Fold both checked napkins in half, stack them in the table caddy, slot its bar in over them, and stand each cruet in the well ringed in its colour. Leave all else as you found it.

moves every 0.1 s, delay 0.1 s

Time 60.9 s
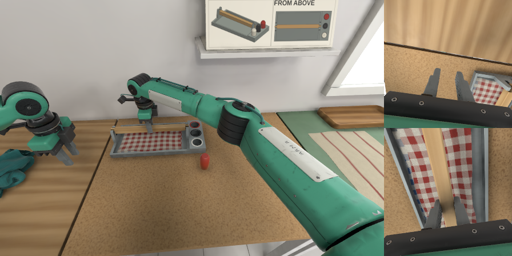C542 R454624385501600500493500600023e532569333 L404604331500600500493500600030e343557262 E495542

R501510498
R501504498
hold
hold
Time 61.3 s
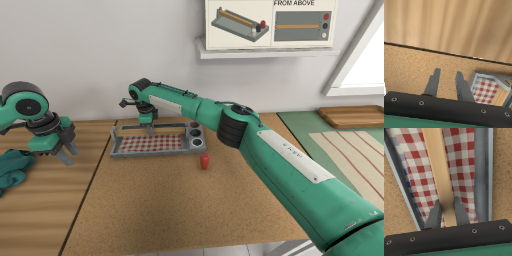C542 R454628385501600500493500600023e532571333 L404604331500600500493500600030e343557262 E495542

R502500499499500500535
hold
R501500499500500500500
hold
R501497499
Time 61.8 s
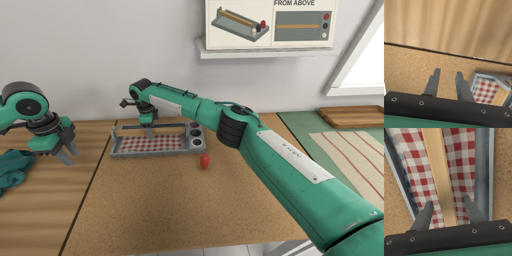C542 R454628385501600500493501600058e532571332 L404604331500600500493500600030e343557262 E495542

R501491499
R502483499
R505474500501498500500
R510470502501496500500e507482504
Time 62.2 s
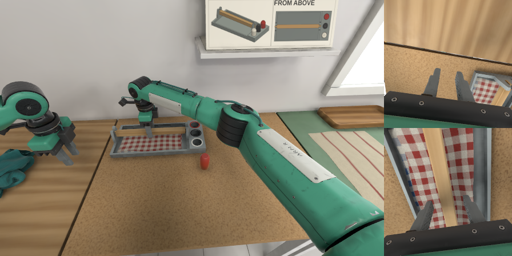C542 R454625385501600500493500600058e532570333 L404604331500600500493500600030e343557262 E495542

R522476507503490499500
R536485512504483498500
R547494516506478497500
R552498519507476496500
